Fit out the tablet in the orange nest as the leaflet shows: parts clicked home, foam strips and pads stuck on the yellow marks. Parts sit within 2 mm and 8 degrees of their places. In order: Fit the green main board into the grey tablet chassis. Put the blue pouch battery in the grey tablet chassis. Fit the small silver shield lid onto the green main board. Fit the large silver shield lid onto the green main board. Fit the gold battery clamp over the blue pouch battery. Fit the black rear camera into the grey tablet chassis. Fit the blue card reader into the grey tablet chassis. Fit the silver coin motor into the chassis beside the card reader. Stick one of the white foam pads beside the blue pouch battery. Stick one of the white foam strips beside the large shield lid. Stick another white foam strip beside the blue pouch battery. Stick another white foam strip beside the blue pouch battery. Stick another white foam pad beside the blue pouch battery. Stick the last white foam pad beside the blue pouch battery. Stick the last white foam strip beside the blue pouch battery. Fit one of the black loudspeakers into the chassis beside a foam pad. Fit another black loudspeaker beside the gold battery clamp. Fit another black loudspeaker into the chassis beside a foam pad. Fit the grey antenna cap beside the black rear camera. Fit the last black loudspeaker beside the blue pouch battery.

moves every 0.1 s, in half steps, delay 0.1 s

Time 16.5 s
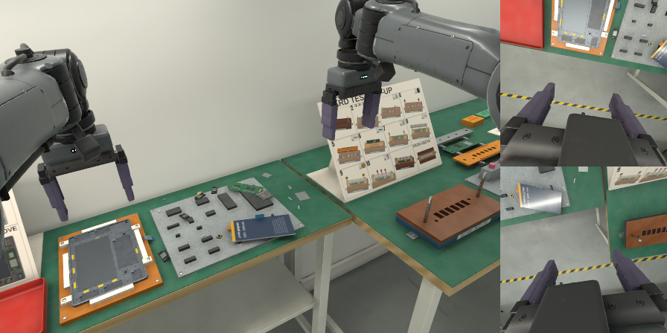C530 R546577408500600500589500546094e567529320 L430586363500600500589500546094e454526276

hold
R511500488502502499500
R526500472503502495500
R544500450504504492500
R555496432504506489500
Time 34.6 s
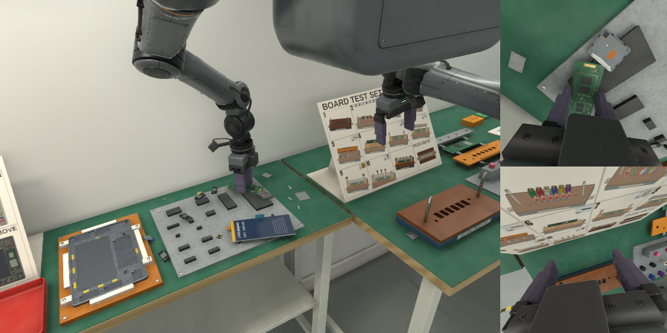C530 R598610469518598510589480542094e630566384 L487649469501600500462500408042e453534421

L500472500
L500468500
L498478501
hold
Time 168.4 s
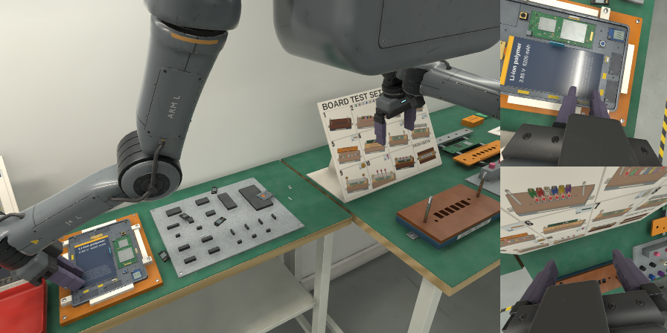C530 R598610469518598510589480542094e630566384 L395647379541588522547500412025e454569369

L501492502
L500500503
hold
hold
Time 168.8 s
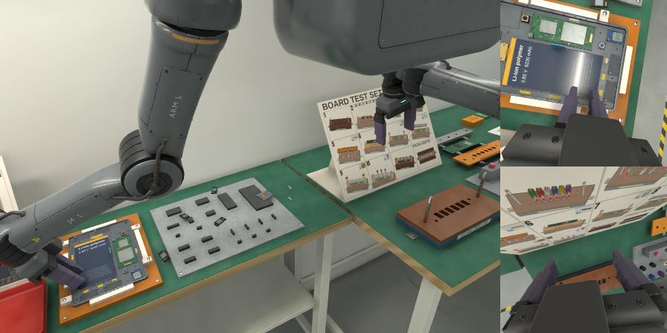C530 R598610469518598510589480542094e630566384 L395646380541588522547500412022e454569370

hold
L501500502500500500478
hold
hold
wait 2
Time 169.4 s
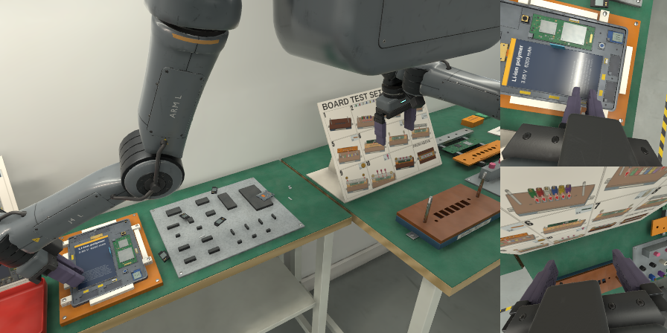C530 R598610469518598510589480542094e630566384 L396646380541588522547500412007e454570370

hold
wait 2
L498502501
L498506501
L500506500
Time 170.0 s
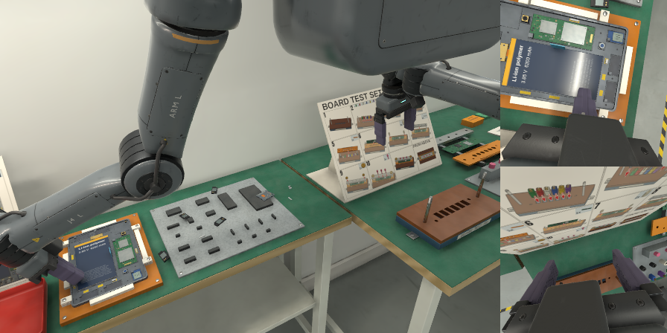C530 R598610469518598510589480542094e630566384 L396646380541588522547500412000e454569370

L502504499
hold
hold
hold
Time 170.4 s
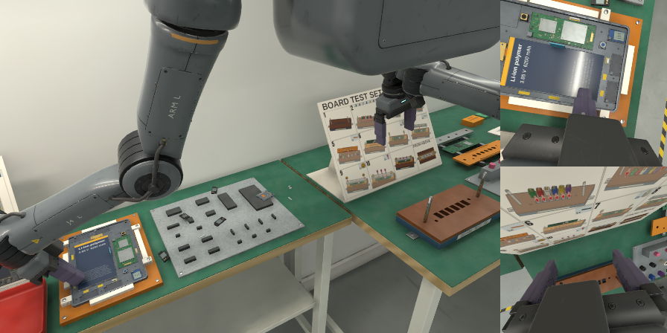C530 R598610469518598510589480542094e630566384 L396647380541588522547500412000e454569369

hold
L500498500
hold
L500500500
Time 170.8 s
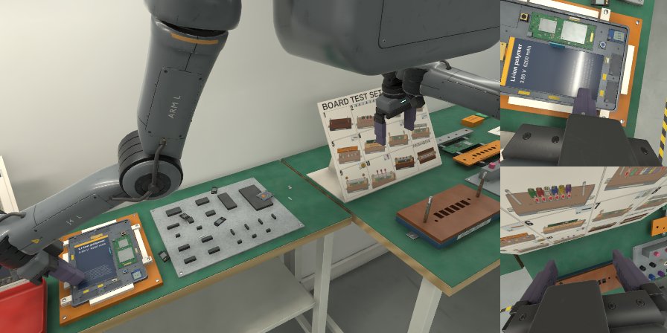C530 R598610469518598510589480542094e630566384 L396646380541588522547500412000e454569369

L500504500
hold
hold
hold
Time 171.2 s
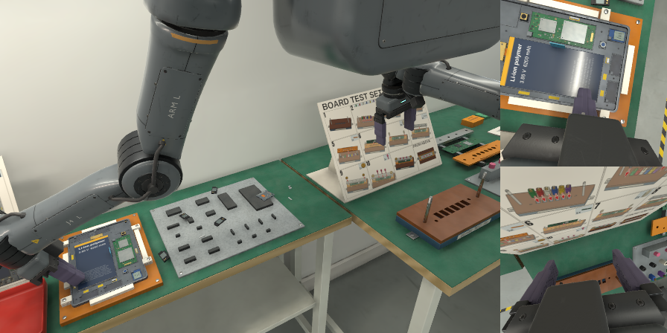C530 R598610469518598510589480542094e630566384 L396647380541588522547500412000e454569369

hold
L500494500
L500486500500500500521
L500480500
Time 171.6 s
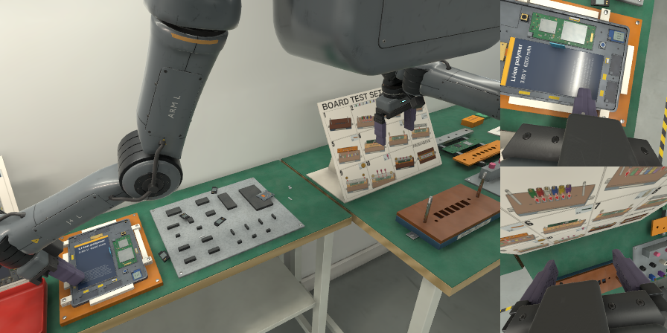C530 R598610469518598510589480542094e630566384 L396646380541588522547500412000e454569369

L500480500
L500488500
hold
hold
